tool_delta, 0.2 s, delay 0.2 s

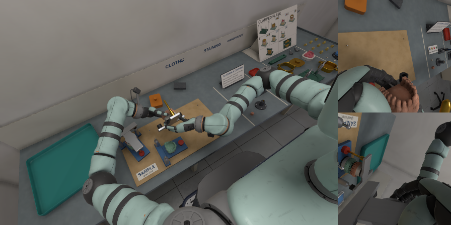R -28 569 376, -54 37 76, -83 -9 -55, 47, tips 13 10 105, 20 70 105, 6 69 105. L -51 558 397, 97 8 -24, -5 -86 -50, 64, tips 12 -3 104, 19 -80 105, 4 -78 105. Base. Camera 827, -6 80 59, 100 8 0

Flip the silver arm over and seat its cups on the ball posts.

R499500500500500500485t503538488i498479496m499482495 L505508448501503500505t500503500i501499500m501499500 B500500500
